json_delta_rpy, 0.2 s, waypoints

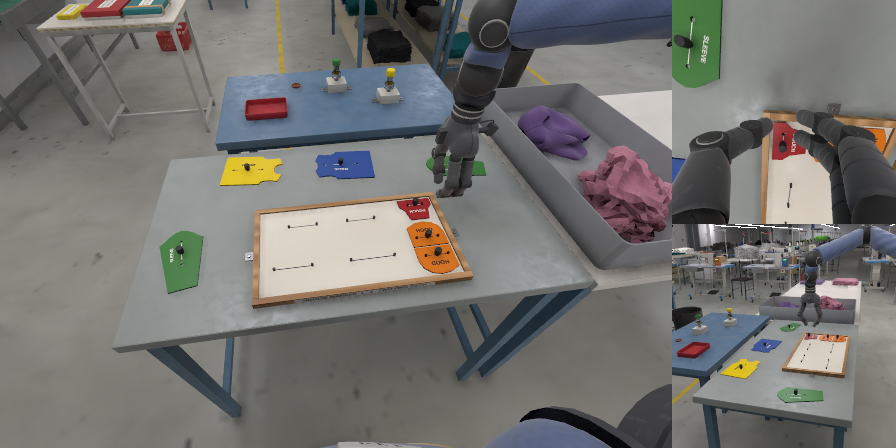R 677 -364 78, -2 2 -100, -100 -1 2, 28, tips 0 -26 176, 15 25 179, -15 24 178. Base. Camera 133 -18 606, 65 -9 -75, -15 -99 0

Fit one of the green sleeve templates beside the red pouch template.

{"arm": {"position": {"x": 81.4, "y": -51.5, "z": 0.0}, "rotation": {"roll": -0.2, "pitch": -0.4, "yaw": 1.1}, "thumb": {"thumb_x": 0.0, "thumb_y": -0.1, "thumb_z": 0.0}, "index": {"index_x": 0.0, "index_y": 0.1, "index_z": -0.1}, "middle": {"middle_x": 0.0, "middle_y": 0.1, "middle_z": -0.1}}}
